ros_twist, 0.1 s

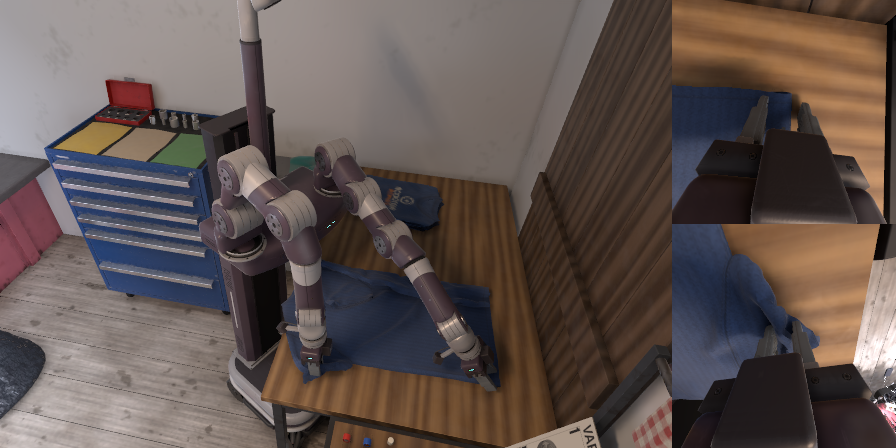R 344 -202 816, 6 3 -100, 49 -87 1, 25. L 722 82 820, 56 26 -78, 41 -91 -1, 44. Base. Camera 785 -689 1865, -48 60 -64, 76 65 3

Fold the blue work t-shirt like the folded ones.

right_twist: {linear: {x: -0.007, y: 0.012, z: 0.001}, angular: {x: 0.02, y: -0.02, z: -0.01}}
right_gripper: {position: 0.018}
left_twist: {linear: {x: 0.000, y: 0.000, z: 0.000}, angular: {x: 0.00, y: 0.00, z: 0.00}}
left_gripper: {position: 0.044}
cmd_vel: {linear: {x: 0.000, y: 0.000}, angular: {z: 0.00}}
